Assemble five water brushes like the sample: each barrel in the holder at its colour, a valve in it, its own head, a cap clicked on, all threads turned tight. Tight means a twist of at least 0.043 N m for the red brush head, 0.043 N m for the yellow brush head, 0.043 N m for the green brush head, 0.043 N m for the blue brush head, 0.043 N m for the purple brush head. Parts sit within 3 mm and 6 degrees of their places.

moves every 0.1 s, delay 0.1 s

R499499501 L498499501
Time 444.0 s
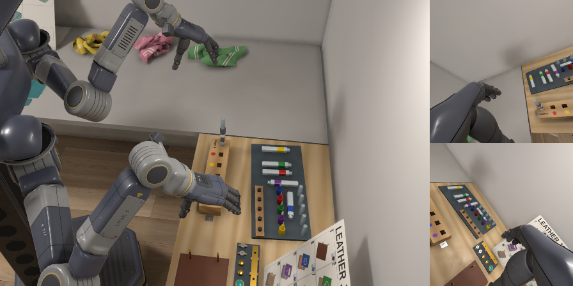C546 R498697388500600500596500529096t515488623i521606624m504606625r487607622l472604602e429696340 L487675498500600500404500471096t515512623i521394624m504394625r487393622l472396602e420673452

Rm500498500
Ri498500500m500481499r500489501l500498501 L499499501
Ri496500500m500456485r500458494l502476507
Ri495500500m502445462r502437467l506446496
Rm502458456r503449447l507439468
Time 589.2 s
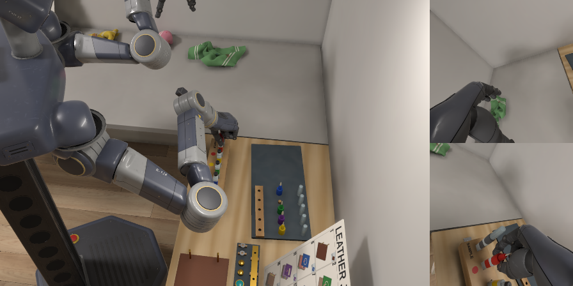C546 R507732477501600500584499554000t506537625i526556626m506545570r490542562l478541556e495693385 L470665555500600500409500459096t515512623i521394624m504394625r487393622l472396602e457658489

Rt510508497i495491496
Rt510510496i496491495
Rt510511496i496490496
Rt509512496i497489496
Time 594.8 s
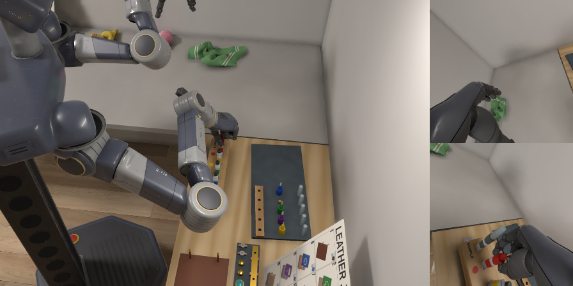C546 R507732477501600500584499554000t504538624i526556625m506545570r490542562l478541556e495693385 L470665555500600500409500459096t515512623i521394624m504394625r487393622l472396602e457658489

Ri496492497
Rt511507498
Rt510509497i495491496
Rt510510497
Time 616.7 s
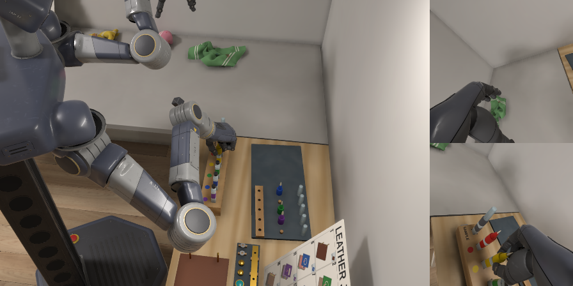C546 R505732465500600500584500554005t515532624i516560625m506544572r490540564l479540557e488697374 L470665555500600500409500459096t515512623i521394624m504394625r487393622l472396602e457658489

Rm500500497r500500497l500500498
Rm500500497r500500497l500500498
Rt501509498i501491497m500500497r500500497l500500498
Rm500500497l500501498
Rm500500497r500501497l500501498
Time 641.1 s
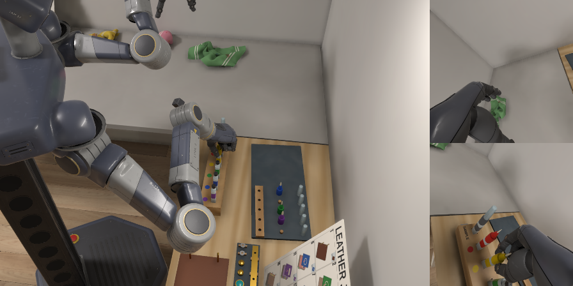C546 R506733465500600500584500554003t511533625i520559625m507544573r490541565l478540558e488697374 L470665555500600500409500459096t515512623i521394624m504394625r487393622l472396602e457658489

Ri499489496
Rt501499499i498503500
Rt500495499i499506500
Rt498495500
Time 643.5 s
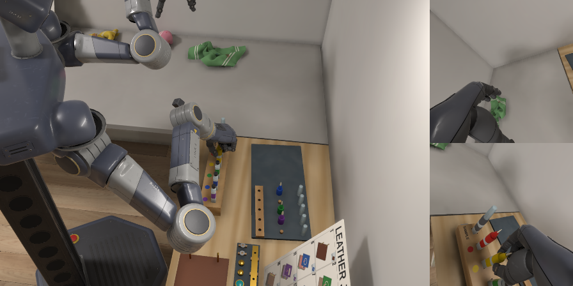C546 R505733465500600500584500554007t515531624i515562625m507544573r490541565l478540558e488697374 L470665555500600500409500459096t515512623i521394624m504394625r487393622l472396602e457658489

Rt491500500i508500500
Rt487504500i512496500
Rt488507500i512494500
Rt495508500i506493500
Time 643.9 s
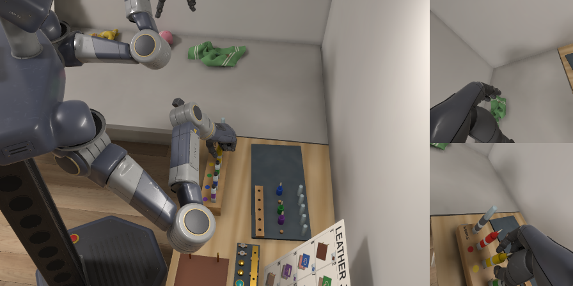C546 R505733465500600500584500554010t508529624i523564625m507544573r490541565l478540558e488697374 L470665555500600500409500459096t515512623i521394624m504394625r487393622l472396602e457658489

Rt503510499i498490498
Rt509512499i494487497
Rt511508499i494490497
Ri495492497
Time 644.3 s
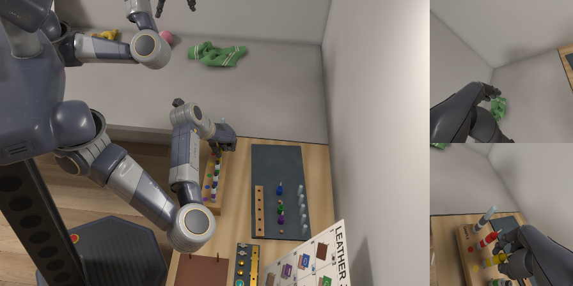C546 R505733465500600500584500554000t504538624i527555625m507544573r490541565l478540558e488697374 L470665555500600500409500459096t515512623i521394624m504394625r487393622l472396602e457658489

Rt510506499
R499500500t511507498i496492496
Rt511508497i495492496
Rt512509497
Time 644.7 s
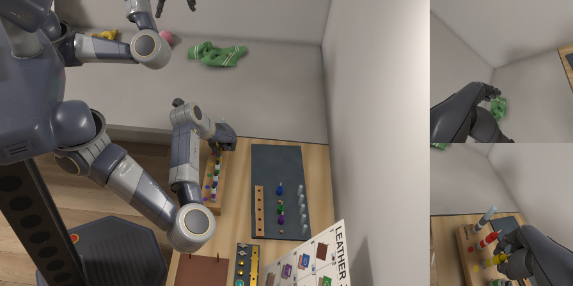C546 R505733465500600500584500554000t506536624i524557625m507544573r490541565l478540558e488697374 L470665555500600500409500459096t515512623i521394624m504394625r487393622l472396602e457658489

Rt512510497i495491496
Rt512511496
Rt512511496
Rt508511497
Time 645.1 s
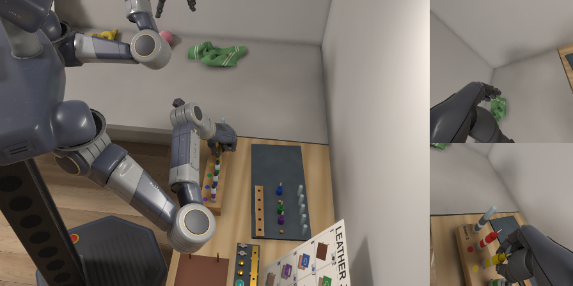C546 R506733465500600500584500554002t508535624i518559625m507544573r490541565l478540558e488697374 L470665555500600500409500459096t515512623i521394624m504394625r487393622l472396602e457658489

Rt507506498i499494498
Rt507497500i498502500
Rt508493500i498507500
Rt505493501
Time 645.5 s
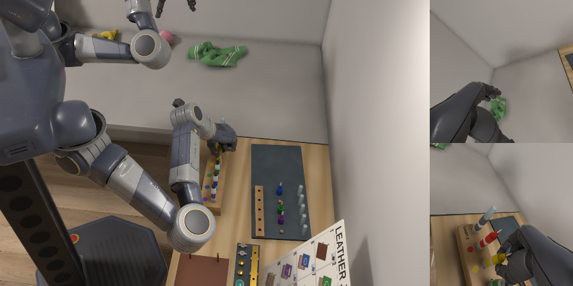C546 R506733465500600500584500554002t512534623i516559625m507544573r490541565l478540558e488697373 L470665555500600500409500459096t515512623i521394624m504394625r487393622l472396602e457658489

hold
Rt499499500
Rt499500500i501500500
Rt500500501i500499500
Rt499500500i499500500m500500501r500500501
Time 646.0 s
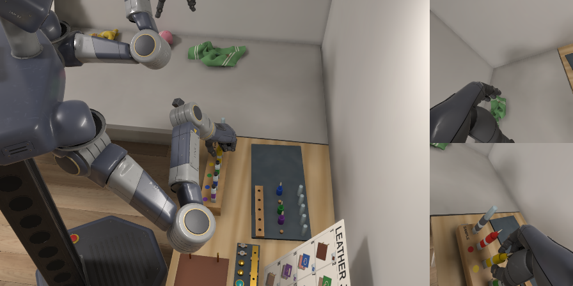C546 R505733465500600500584500554012t516527625i516565625m507544573r490541565l478540558e488697374 L470665555500600500409500459096t515512623i521394624m504394625r487393622l472396602e457658489

Rt499500500i499500500l501499501
Rt499499500i500502501r500499501
Ri500502500
Ri500501500
R499495500
R499488500
R500481499
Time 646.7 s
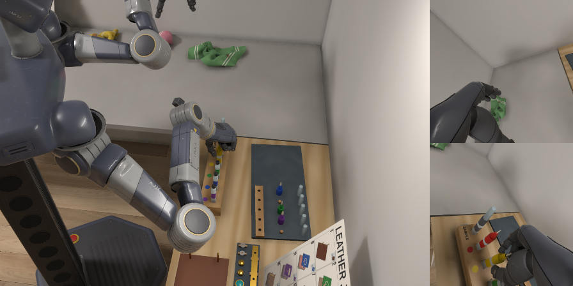C546 R506731465500600500584500554014t515527625i515567625m507544574r490540566l479539559e488697374 L470665555500600500409500459096t515512623i521394624m504394625r487393622l472396602e457658489

R502476497
R512483489
R526497477500499501500e487497476
R535507469501498501500e479502469
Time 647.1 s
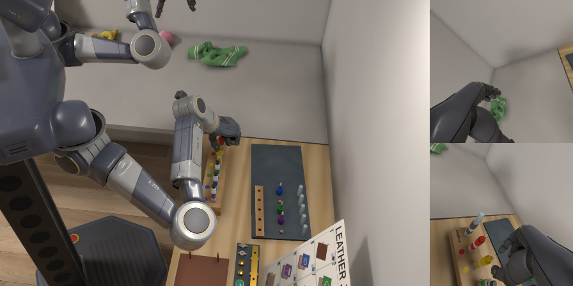C546 R510724462500600500584500554014t515527625i515567625m507544574r490540566l479539559e489694373 L470665555500600500409500459096t515512623i521394624m504394625r487393622l472396602e457658489

R537512467501498500500e478504472
R537514468500498500500e481504478
R536514469500498500500e483504483
R536515469e486504487
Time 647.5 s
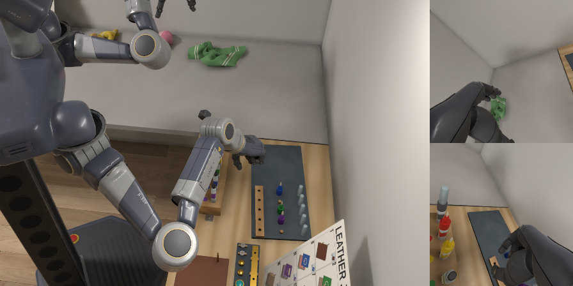C546 R526730448499600500582501557014t515527625i515567625m507544574r490540566l479539559e480695361 L470665555500600500409500459096t515512623i521394624m504394625r487393622l472396602e457658489

R536515468500498499500e489503490
R536515468500498499500e492503494
R536515469500498499500e496503498
R530513474e499502500
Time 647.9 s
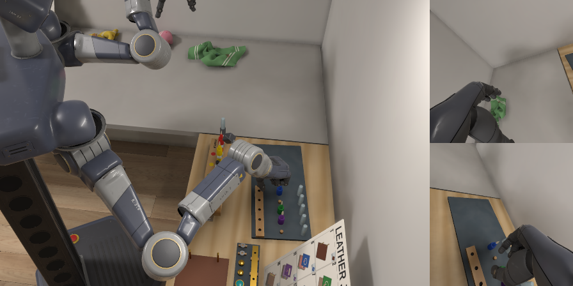C546 R543737434499600500581500559014t515527625i515567625m507544574r490540566l479539559e475696356 L470665555500600500409500459096t515512623i521394624m504394625r487393622l472396602e457658489

R521510482
R511505490
R503501497
R500499500500500500500
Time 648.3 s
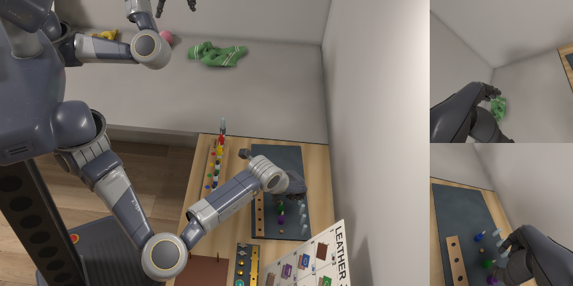C546 R551741426499600500580500560014t515527625i515567625m507544574r490540566l479539559e475697356 L470665555500600500409500459096t515512623i521394624m504394625r487393622l472396602e457658489

hold
hold
R498503500
R498509500500500499500
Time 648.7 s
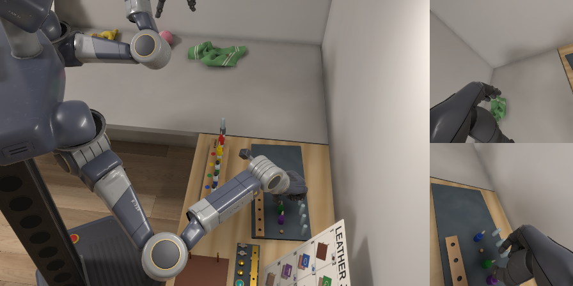C546 R551741426499600501580500560014t515527625i515567625m507544574r490540566l479539559e475697356 L470665555500600500409500459096t515512623i521394624m504394625r487393622l472396602e457658489

R498516500
R498520500
R498520501
R499518501e499505503
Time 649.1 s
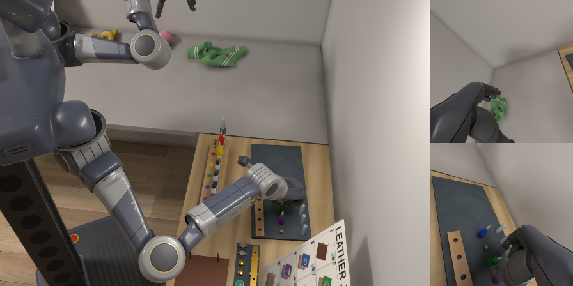C546 R551748426500600501580500560014t515527625i515567625m507544574r490540566l479539559e473701357 L470665555500600500409500459096t515512623i521394624m504394625r487393622l472396602e457658489

R499513501
R498509500
R499505500
R499501500
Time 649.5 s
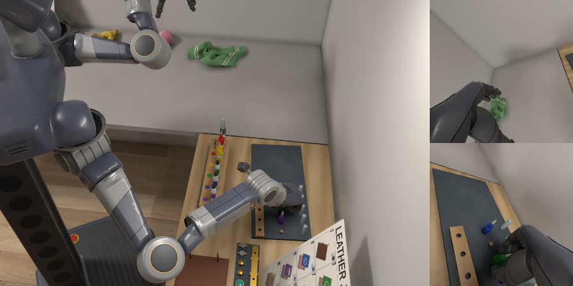C546 R551754426500600501580500560014t515527625i515567625m507544574r490540566l479539559e472703358 L470665555500600500409500459096t515512623i521394624m504394625r487393622l472396602e457658488

hold
Rt500506500i500496500
hold
Rt500506500i500495500
Rt500505500i500495500
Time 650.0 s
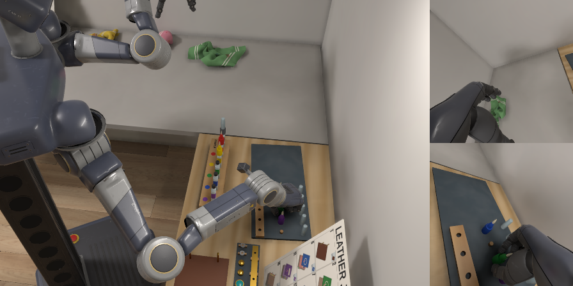C546 R551754426500600501580500560009t515531625i515564625m507544574r490540566l479539559e472703358 L470665555500600500409500459096t515512623i521394624m504394625r487393622l472396602e457658488

Rt500503500i500497500
Rt501505499i501496499
Rt501509497i501492497m500499497r500501498l500500498
Rt501512495i502489496r500500497
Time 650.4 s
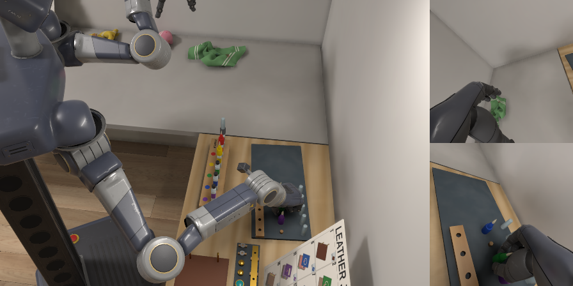C546 R551754426500600501580500560006t515533625i515562626m507544574r490540566l479539559e472703358 L470665555500600500409500459096t515512623i521394624m504394625r487393622l472396602e457658488

Rt501511496m500500497r500500497l501500497
Rt501512496i502489497m500500497r500500497
Rm500500497r500500497l501501498
Rm500500497r500500497l500500498
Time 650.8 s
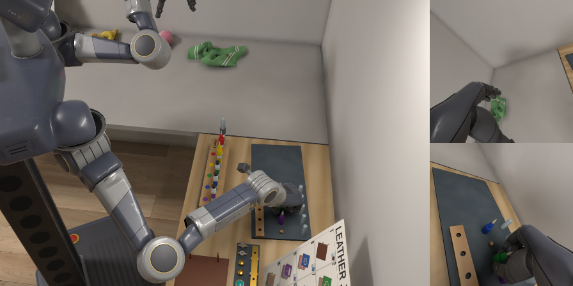C546 R551754426500600501580500560004t515534624i516561625m507544571r490540563l479539556e472703358 L470665555500600500409500459096t515512623i521394624m504394625r487393622l472396602e457658488

hold
R499498500m500500497r500501497l500500498
R499492500
R497485502
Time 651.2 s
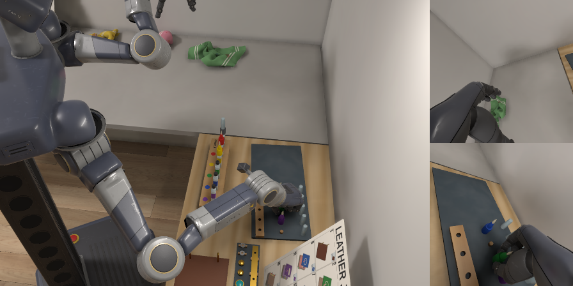C546 R551754426500600501580500560004t515534624i516562625m507544567r490540559l479540554e472703358 L470665555500600500409500459096t515512623i521394624m504394625r487393622l472396602e457658488

R488477509t502512497m500500497r500501498l500501498
R479472516499501500500
R470471521
R463471525500502500500i501488496m500501499r500501499l500501499e504492498
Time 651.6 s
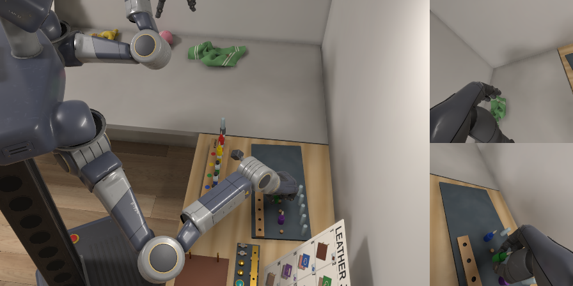C546 R546745430500600500580500559004t515534624i516562625m507544564r490541557l478541552e473701356 L470665555500600500409500459096t515512623i521394624m504394625r487393622l472396602e457658488

R460473527e506492500
R459475527500502500500e508493503
R457477527
R455479526500502500500
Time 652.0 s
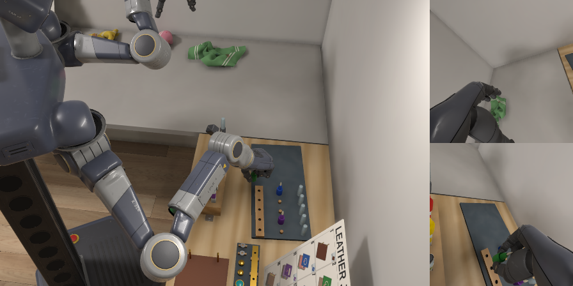C546 R528732442501600500582499557004t515534624i515562625m507545563r490542556l478542551e474698356 L470665555500600500409500459096t515512623i521394624m504394625r487393622l472396602e457658489

R454481525
R456484522500502501500e517495515
R464491516e514495513
R474496510
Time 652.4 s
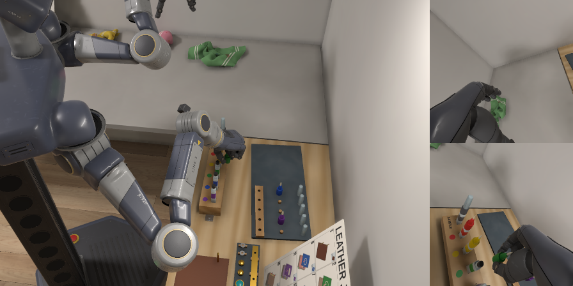C546 R509725452501600500584499554004t515534624i515562625m507545563r490542556l478542551e480696361 L470665555500600500409500459096t515512623i521394624m504394625r487393622l472396602e457658489

R486498504
R495499501
hold
hold
R499500500
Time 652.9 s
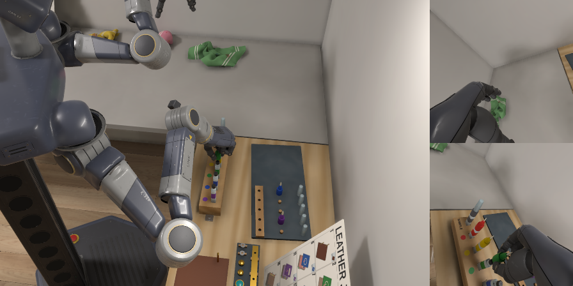C546 R504725454500600500584500554004t515534624i515562625m507545563r490542556l478542551e482696364 L470665555500600500409500459096t515512623i521394624m504394625r487393622l472396602e457658489

R499502500
R499504500
R499505499
R499505499
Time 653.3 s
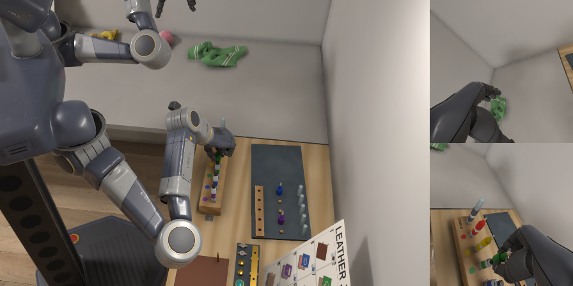C546 R504726454500600500584500554004t515534624i515562625m507545563r490542556l478542551e482697363 L470665555500600500409500459096t515512623i521394624m504394625r487393622l472396602e457658489

R498505500
R499505500
R499505500
R499505501
